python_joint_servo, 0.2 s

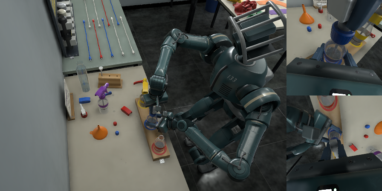R joints 115 -2 -111 63 -58 84 148, 504 44 182, 0 0 -100, 100 2 0, 20. L joints 67 46 -86 116 -148 33 -135, 508 31 74, 60 -64 -49, -73 -68 0, 56. Torso joints 275. Base. Camera 773 631 1087, -21 -59 -78, -96 28 4
right.servo_j([2.001, -0.027, -1.933, 1.107, -1.017, 1.461, 2.576])
right.gripper.move(0.020)
left.servo_j([1.173, 0.801, -1.493, 2.019, -2.584, 0.581, -2.350])
left.gripper.move(0.056)
torso.move(0.275)
base.move(0.000, 0.000, 0.000)

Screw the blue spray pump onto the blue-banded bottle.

right.servo_j([2.012, -0.029, -1.955, 1.106, -0.991, 1.439, 2.783])
right.gripper.move(0.000)
left.servo_j([1.169, 0.801, -1.489, 2.019, -2.586, 0.580, -2.346])
left.gripper.move(0.050)
